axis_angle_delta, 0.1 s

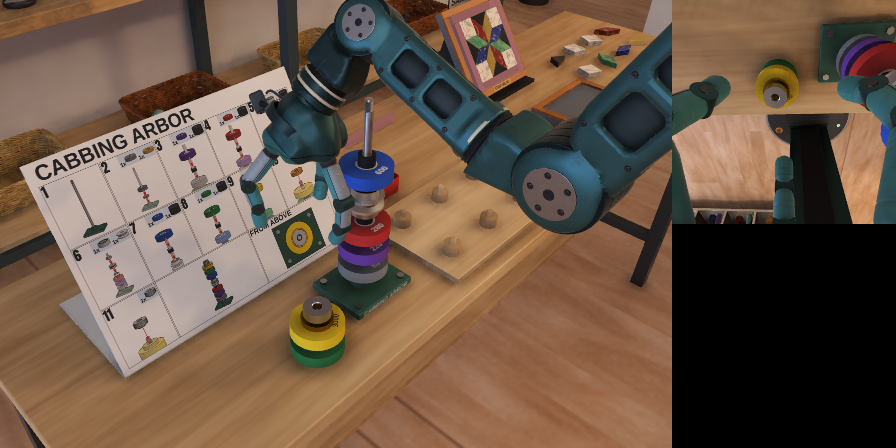R 525 38 202, -1 5 -100, -62 -79 -3, 96, tips 0 -56 152, 48 28 152, -49 28 153. Base. Camera 78 521 694, 50 -61 -61, -77 -64 0

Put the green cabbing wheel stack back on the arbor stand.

position: -2.0 1.3 -4.8; rotation: -0.38 -0.15 0.91 3.8; gripper: 9.6; thumb: 0.0 0.0 0.0; index: 0.0 0.0 0.0; middle: 0.0 0.0 0.0
base: 0.0 0.0 0.0
